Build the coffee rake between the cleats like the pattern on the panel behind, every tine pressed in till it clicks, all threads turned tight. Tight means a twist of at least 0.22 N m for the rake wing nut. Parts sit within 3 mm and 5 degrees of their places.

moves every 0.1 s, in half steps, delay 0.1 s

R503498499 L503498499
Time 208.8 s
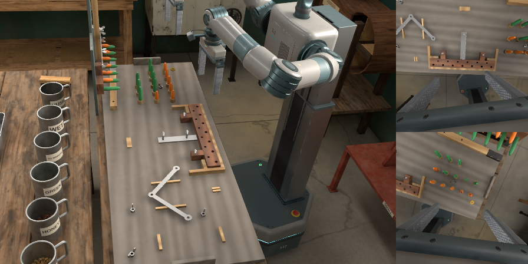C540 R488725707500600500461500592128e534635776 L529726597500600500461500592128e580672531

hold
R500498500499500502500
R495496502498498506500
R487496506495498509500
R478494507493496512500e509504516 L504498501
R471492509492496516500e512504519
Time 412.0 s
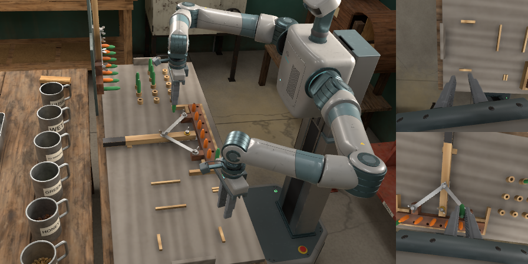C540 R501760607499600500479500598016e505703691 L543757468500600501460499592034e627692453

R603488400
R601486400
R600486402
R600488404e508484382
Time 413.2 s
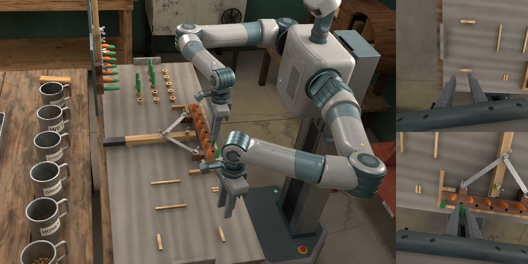C540 R538769569499600500479500598016e508706648 L543757468500600501460499592034e627692453

hold
hold
hold
R503516505
R505534505
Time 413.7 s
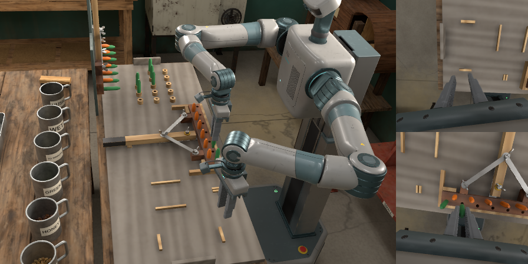C540 R538769569499600500479500598016e508706648 L543757468500600501460499592034e627692453

R505544505
R503538505
R504534503
R502534502
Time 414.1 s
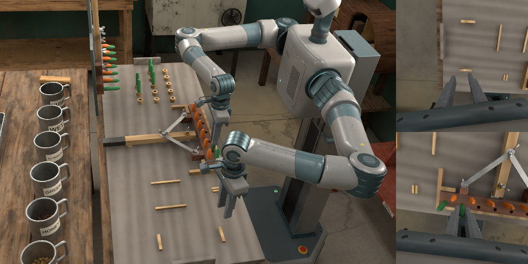C540 R539776569500600500479500598016e508711648 L543757468500600501460499592034e627692453

R502536502
R502534502
R502528502
R501526504
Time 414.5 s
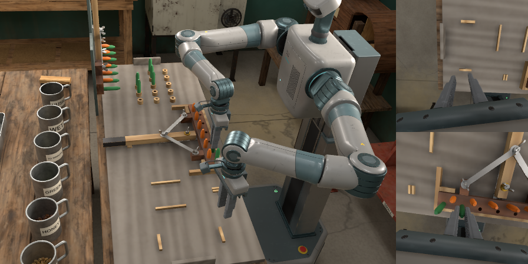C540 R539779569500600500479500598016e508713648 L543757469500600501460499592034e627692453

R501510504
R501496504
R501492504
hold
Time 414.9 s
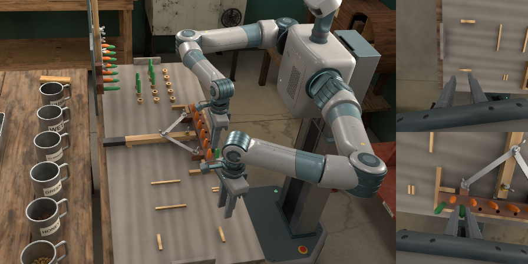C540 R539779569500600500479500598016e508712648 L543758468500600501460499592034e627692453

hold
hold
hold
hold
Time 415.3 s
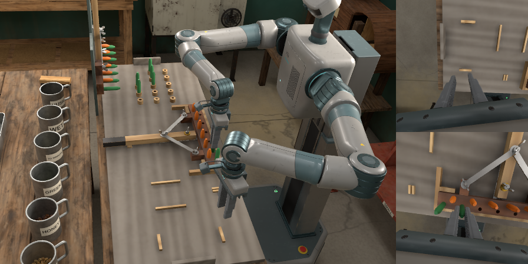C540 R539779569500600500479500598016e508712649 L543757468500600501460499592034e627692453

hold
R502494502500500500515
hold
hold
hold
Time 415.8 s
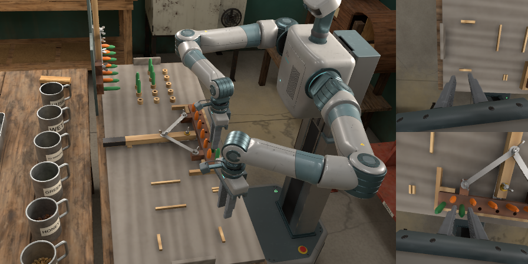C540 R539778569500600500479500598031e508712649 L543757468500600501460499592034e627692453

R502474502
R502430502
R498398510
R489396527
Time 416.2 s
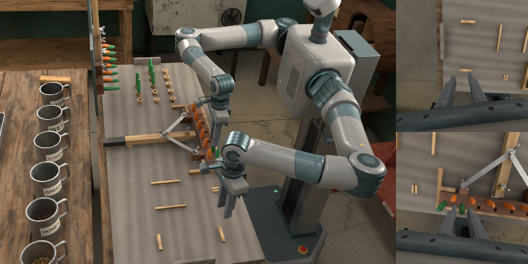C540 R539770569500600500479500598031e507706649 L543757468500600501460499592034e627692453

R473424552
R453458581
R439486605
R433502618
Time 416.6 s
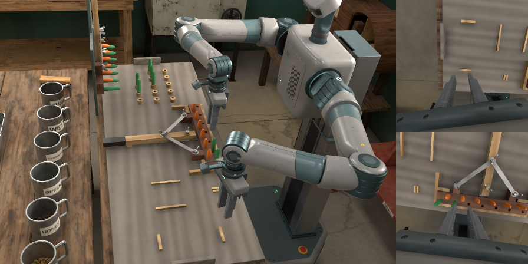C540 R532760580500600499479501598031e505701661 L543757468500600501460499592034e627692453

R432510622
R432510622
R430510622
R430510622
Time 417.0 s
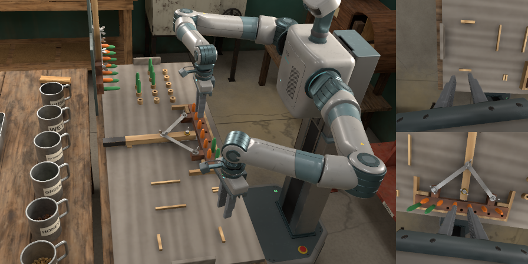C540 R520762601500600499479501598031e504703684 L543757468500600501460499592034e627692453

R430512622
R430510622e523506622
R430510622
R430510622
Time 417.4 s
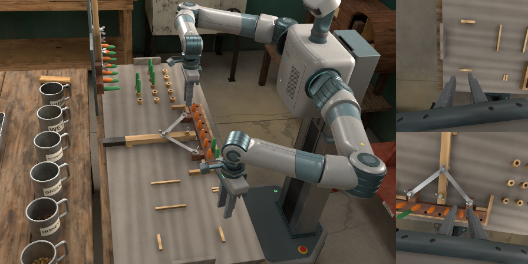C540 R508764621500600499479501598031e508705706 L543757468500600501460499592034e627692453

R430510622
R430510622
R430510622
R430510622
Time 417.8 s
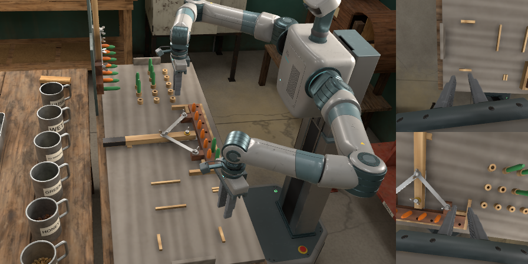C540 R496766641500600499479501598031e515707724 L543757468500600501460499592034e627692453

R430510622
R430510622e543498570
R430510620
R430510620
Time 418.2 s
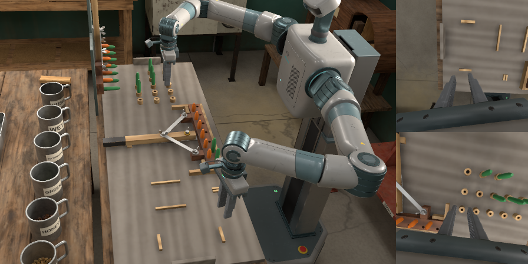C540 R483768662500600499479501598031e523707737 L543757469500600501460499592034e627693453

R430508620
R430510622
R444508600
R467504563
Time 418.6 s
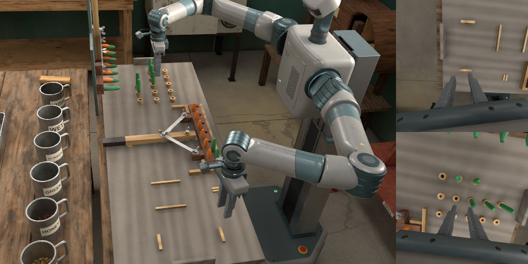C540 R471770682500600499479501598031e528708745 L543757469500600501460499592034e627693453

hold
hold
hold
hold
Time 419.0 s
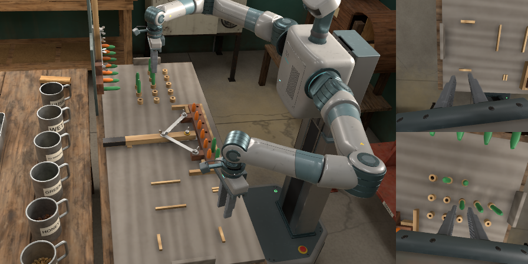C540 R470770685500600500479500598031e529708746 L543757468500600501460499592034e627693453

hold
hold
R500522500
R500544500
R500564500
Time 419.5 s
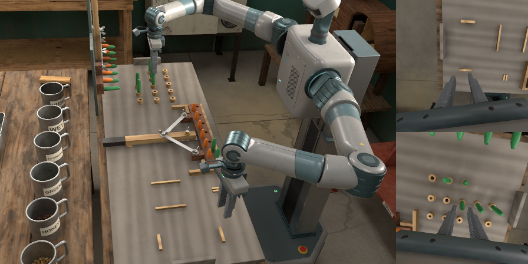C540 R470773685500600500479500598031e529709746 L543757469500600501460499592034e627693453

R500564502
R500544502
hold
R502504500
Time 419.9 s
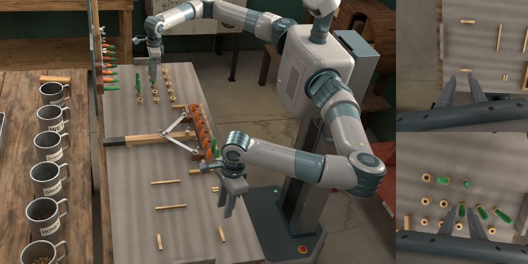C540 R469782685500600500479500598031e529713746 L543757469500600501460499592034e627693453

R504500501500500500470
hold
hold
hold
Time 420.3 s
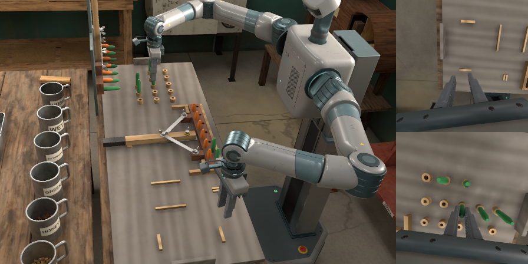C540 R469782684500600500479500598016e529713746 L543757469500600501460499592034e627693453

R502492500
R502456500e495478495
R505416495e491460492
R516398478
R532412455
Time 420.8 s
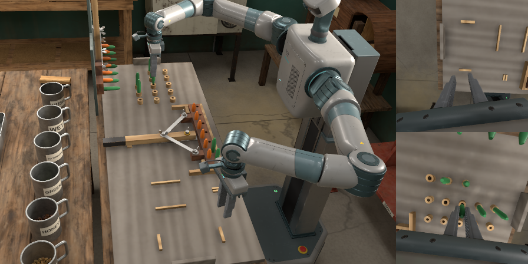C540 R470772684500600500479500598016e529708746 L543757469500600501460500592034e627692453

R550442425
R563466405
R573482393
R576488387
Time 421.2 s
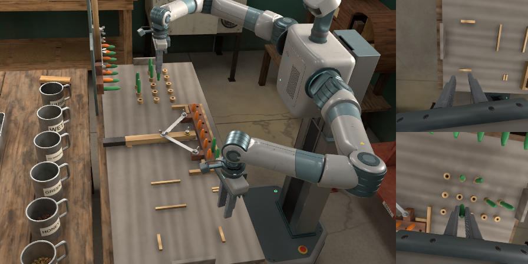C540 R479764669499600500479500598016e525705741 L543757468500600501460499592034e627692453

R577488385
R576488387e455494431
R576488387e456492425
R576488387e455490419
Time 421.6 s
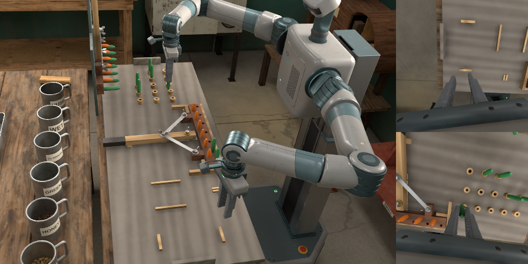C540 R492762650499600500479500598016e518705730 L543757468500600501460499592034e627692453

R578488388e455490411 Le492506501
R576488387
R576488387
R576488387
